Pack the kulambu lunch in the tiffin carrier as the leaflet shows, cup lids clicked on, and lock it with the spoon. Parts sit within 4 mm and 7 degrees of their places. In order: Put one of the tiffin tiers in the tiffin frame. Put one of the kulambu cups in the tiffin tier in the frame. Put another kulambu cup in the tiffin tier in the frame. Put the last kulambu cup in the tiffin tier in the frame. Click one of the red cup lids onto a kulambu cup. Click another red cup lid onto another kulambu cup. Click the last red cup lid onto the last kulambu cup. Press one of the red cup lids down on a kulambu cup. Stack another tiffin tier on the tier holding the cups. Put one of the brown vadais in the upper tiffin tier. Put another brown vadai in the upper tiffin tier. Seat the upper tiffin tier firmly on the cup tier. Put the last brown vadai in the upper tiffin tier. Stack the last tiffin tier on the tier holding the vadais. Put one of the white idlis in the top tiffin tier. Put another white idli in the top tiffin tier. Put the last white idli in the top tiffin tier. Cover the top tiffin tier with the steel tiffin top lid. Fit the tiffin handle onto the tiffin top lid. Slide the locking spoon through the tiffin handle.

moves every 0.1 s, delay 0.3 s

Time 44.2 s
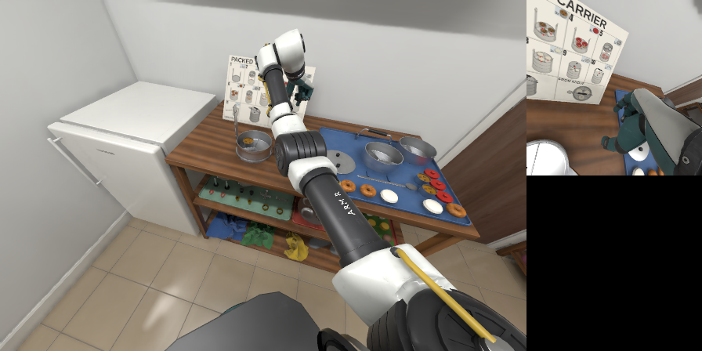C547 R536576414496600500571503571035t515512624i515581625m507543574r490540566l479539559e522561322 E475540

R552504483494504494500
R551505481494503494500
R550506479494503494500
R549508478494503494500
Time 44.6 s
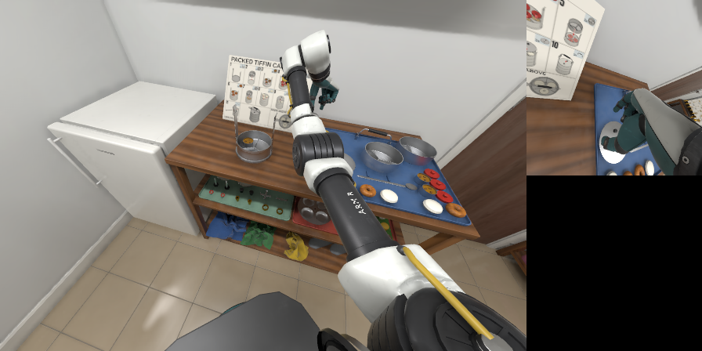C547 R558577408504599491575503566035t515512624i515581625m507543574r490540566l479539559e532562324 E475540

R547509476494504494500
R546509474494504494500
R545510473494503495500
R545512471494503495500
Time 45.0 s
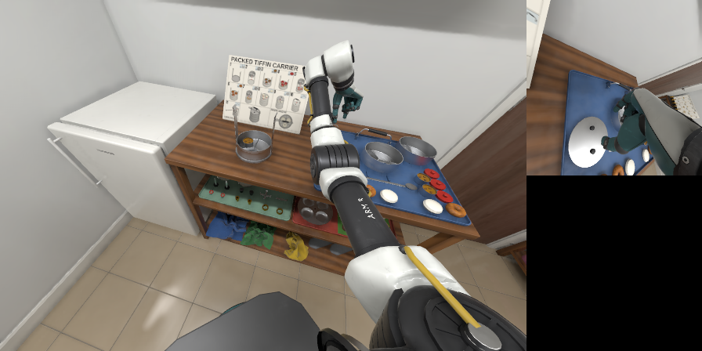C547 R580581400512598482578502563035t515512624i515581625m507543574r490540566l479539559e544569323 E475540

R544513470494503495500
R543513468495503495500
R542513467495502496500
R541515465495502496500
